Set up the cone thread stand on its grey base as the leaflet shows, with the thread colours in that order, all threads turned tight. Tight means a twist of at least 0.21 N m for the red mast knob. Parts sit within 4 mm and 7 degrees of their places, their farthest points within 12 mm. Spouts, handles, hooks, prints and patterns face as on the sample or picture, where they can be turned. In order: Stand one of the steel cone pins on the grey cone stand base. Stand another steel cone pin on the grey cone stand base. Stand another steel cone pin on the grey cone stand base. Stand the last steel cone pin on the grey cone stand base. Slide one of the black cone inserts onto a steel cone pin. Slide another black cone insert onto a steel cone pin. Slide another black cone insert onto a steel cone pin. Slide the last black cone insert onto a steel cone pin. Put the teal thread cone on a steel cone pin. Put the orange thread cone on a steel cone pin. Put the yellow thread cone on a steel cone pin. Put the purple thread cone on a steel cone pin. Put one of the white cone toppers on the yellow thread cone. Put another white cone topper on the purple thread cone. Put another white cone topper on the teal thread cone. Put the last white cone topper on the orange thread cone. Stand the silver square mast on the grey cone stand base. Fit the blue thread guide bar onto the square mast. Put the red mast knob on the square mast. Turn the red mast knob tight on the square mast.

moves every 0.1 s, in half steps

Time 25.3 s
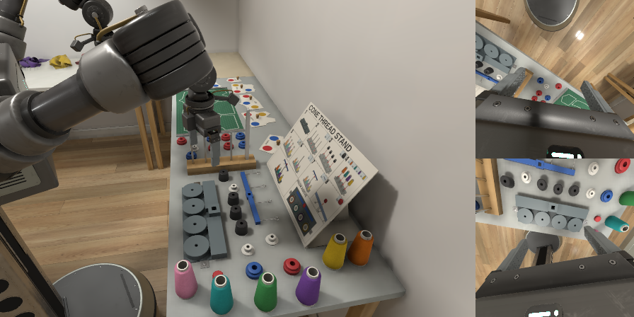C535 R478602406500600500556500417110e477522346 L401582473500600500444500583110e349486505

hold
B500500496
B499500487
B497500473
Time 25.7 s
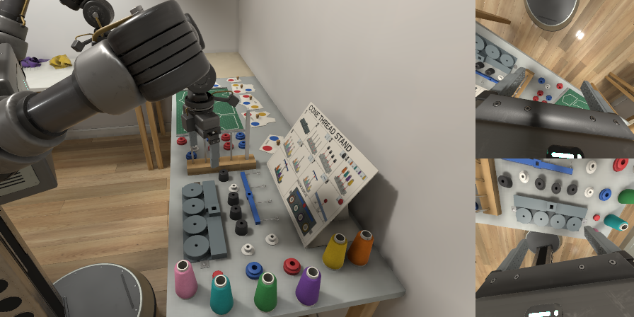C535 R478602403500600500554500416110e476522344 L402582472500600500446500584110e351486505

R501500496 B496500460
B495500448
R499500494 L501498496 B495500438
R499500497 B494500430
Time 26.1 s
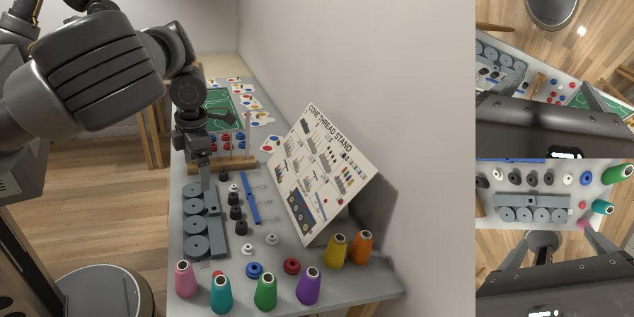C535 R476603379500600500540500409110e465522324 L412582460500600500460500591110e364486502

L501500498 B493500425
B493501422
B493501421
B493501424
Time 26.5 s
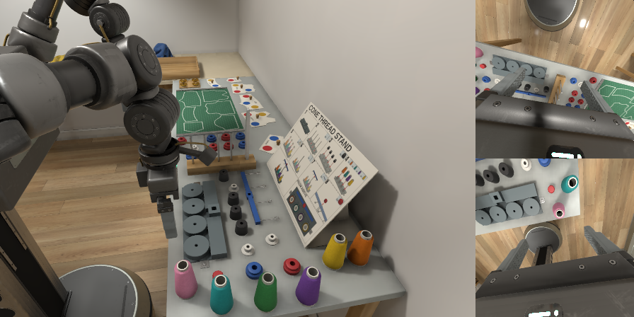C535 R466603347500600500518500402110e443522296 L422582440500600500481500598110e385486492

B493500430
B494500437
B495500445
B496500456
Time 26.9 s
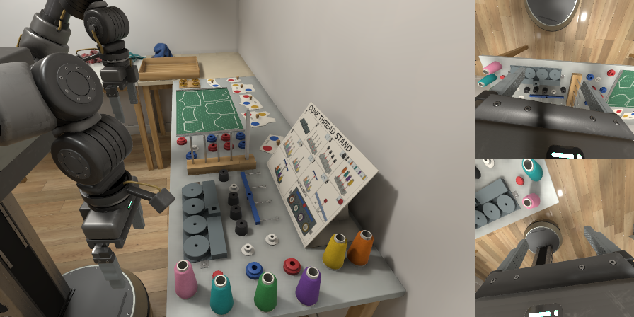C535 R453602325500600500501500400110e420522278 L426582424500600500499500600110e400486481

B497500467
R501500503 L501500503 B498500481
L499500504
R503500507
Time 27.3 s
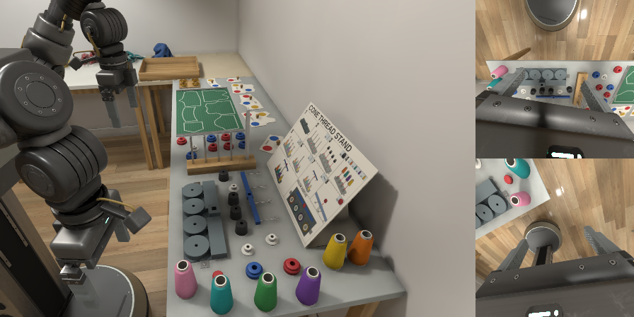C535 R448603319500600500496500400110e411522272 L426582420500600500504500600110e405486476

R502498504
hold
R499500497
hold
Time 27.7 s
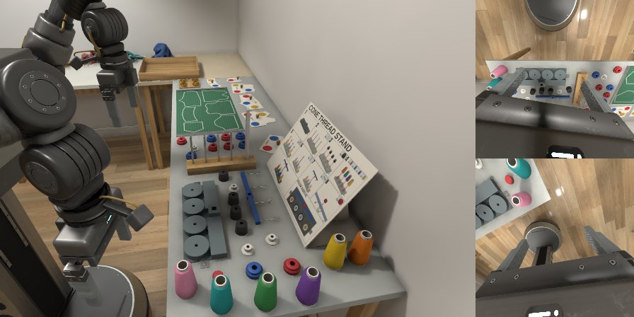C535 R449602320500600500496500400110e412522273 L426582420500600500504500600110e404486477

hold
hold
L508494513500494500460
L517490528500488500460
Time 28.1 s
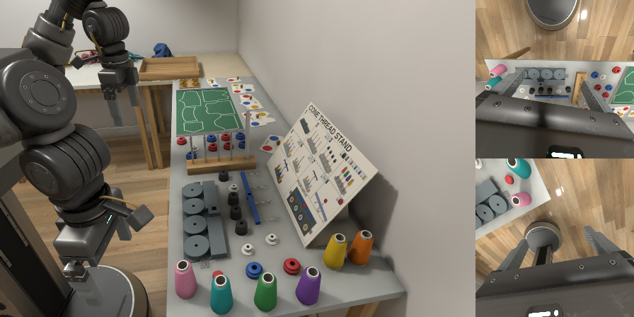C535 R449603320500600500496500400110e412522273 L427581422500600500501500600110e404486477

L530506549500480500460
L540530566500476500460
L550550577500472500460e534542554
L552558581500470500460e541556561
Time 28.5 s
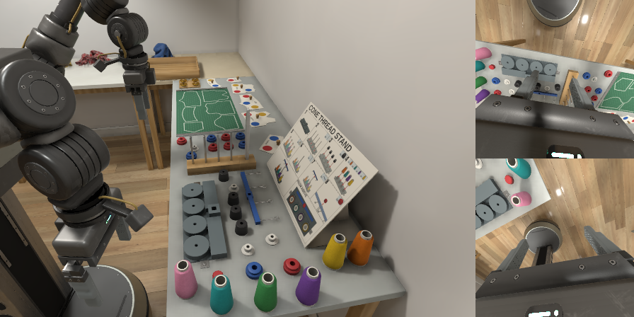C535 R449602320500600500496500400110e412522273 L436588435500600500484500599054e407491486

L551564578500468500467e542560560
L548568578501468498500e542570562
L546568575501468498500e537572559
L546570575501468498500e535582562
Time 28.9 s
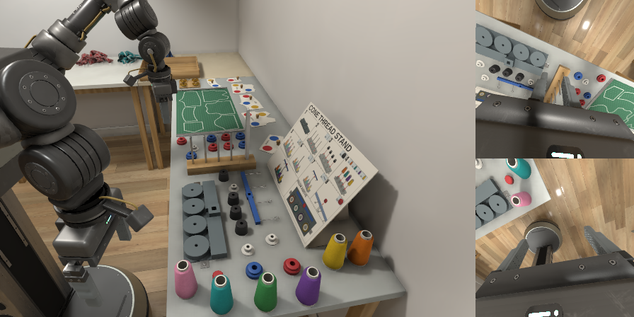C535 R449603320500600500496500400110e412522273 L445601450500600500462500593028e415505499

L547570573501468498500e526576554
L546572572500468500500e523578552
L543570568500470500500e519576547
L538568562501472498500
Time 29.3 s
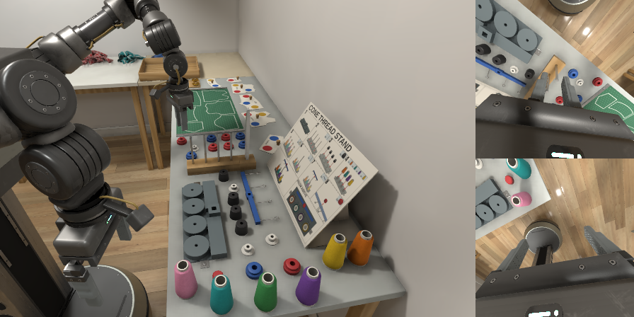C535 R449602320500600500496500400110e412522273 L454616465500600499443500582028e420521510

L531556547501476498500
L520542531501482498500
L510522514
L502508504
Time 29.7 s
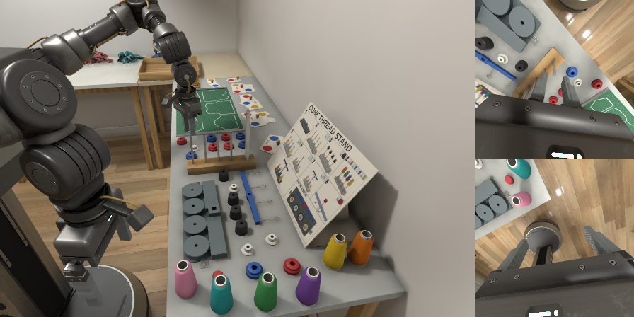C535 R449603320500600500496500400110e412522273 L458623471500600500435500576028e422528514

hold
hold
hold
L500516500
L500536500
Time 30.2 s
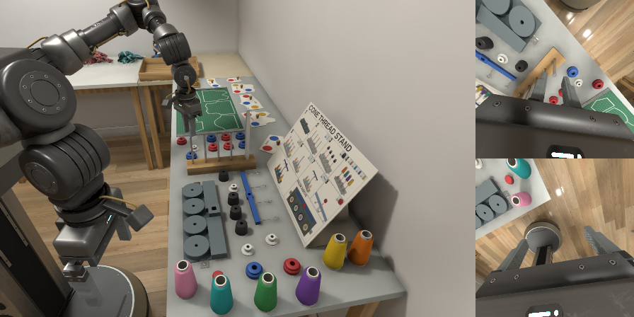C535 R449602320500600500496500400110e412522273 L458625471500600500435500576028e422529514

L500562500e518552505
L501576498e523566506
L500582500
L500576500
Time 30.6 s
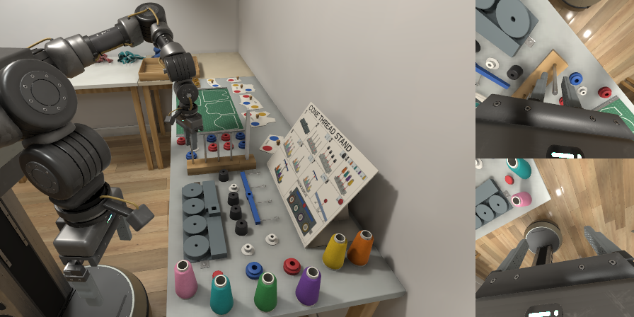C535 R449602320500600500496500400110e412522273 L458640471500600500435500576028e426540514

L500562500
L501542498
L501520498
hold
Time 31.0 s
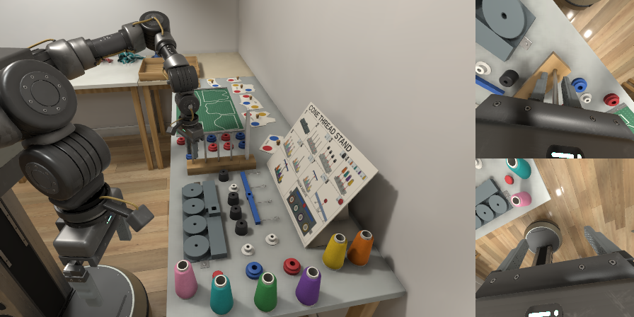C535 R449603320500600500496500400110e412522273 L458648470500600500435500576028e429546513

L499500502
L497500501500500500472
hold
hold
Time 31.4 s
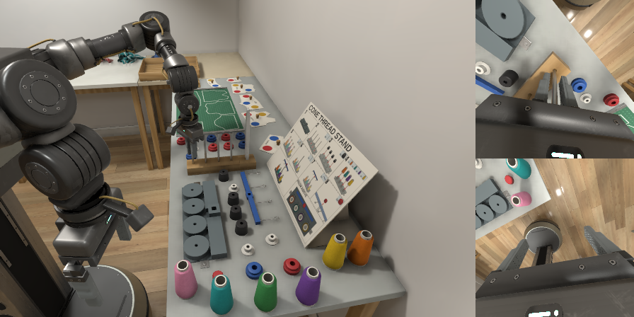C535 R449602320500600500496500400110e412522273 L458648471500600500435500576013e429546514

hold
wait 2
L500498500
L500486500
L500470500
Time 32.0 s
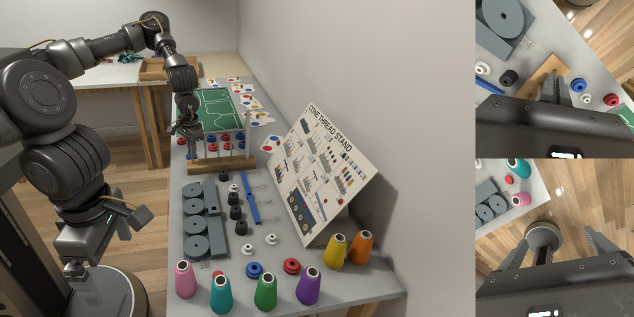C535 R449603320500600500496500400110e412522273 L458647471500600500435500576007e428546514

L500450500
L501438496500498500500
L503442478500488500500
L506454456500476500500
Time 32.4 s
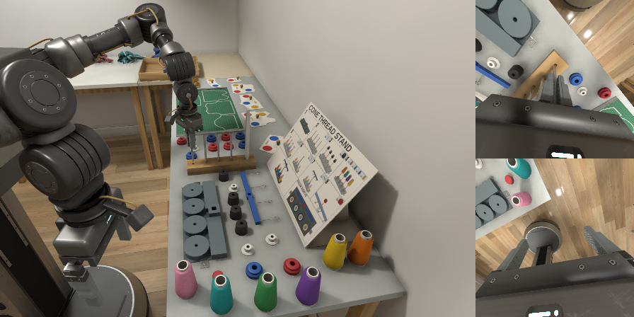C535 R449602320500600500496500400110e412522273 L458637469501600500433500574007e427540514

L509470429499468502500e527476446
L512482414499466502500
L513494405500464500500
L512500404500464500500
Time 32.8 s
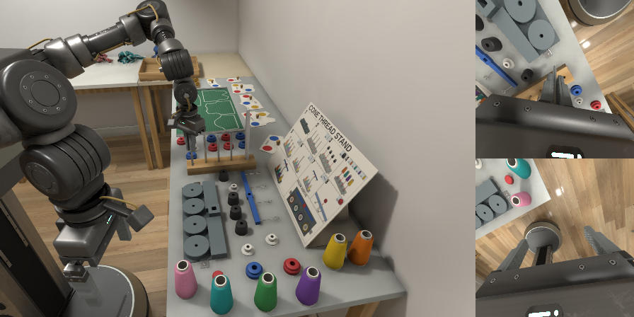C535 R449603320500600500496500400110e412522273 L461632453500600500418500557007e433536501

L512504407500464500500
L512506407500464500500
L513510405500462500500
L512512407500464500500
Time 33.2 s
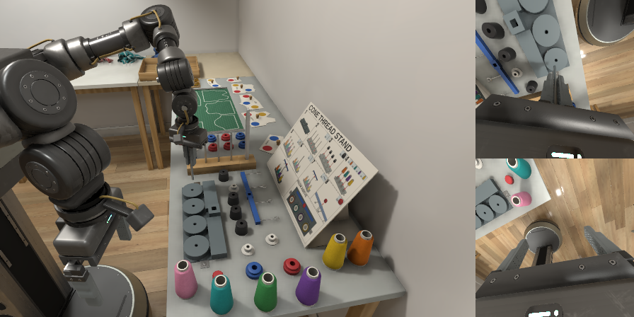C535 R449602320500600500496500400110e412522273 L463634434500600500406499534007e441539485

L512512407498464499500
L512512407499464497500
L511516409501464498500
L511518409500464500500
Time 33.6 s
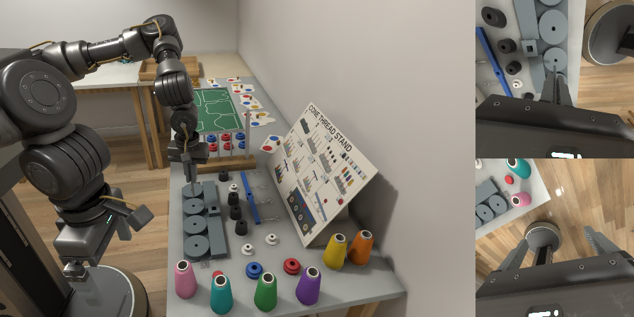C535 R449602320500600500496500400110e412522273 L466636415500600500400500509007e445543467

L512520411500464500500
L511520419498468499500
L508520438498474499500
L505516457498482499500
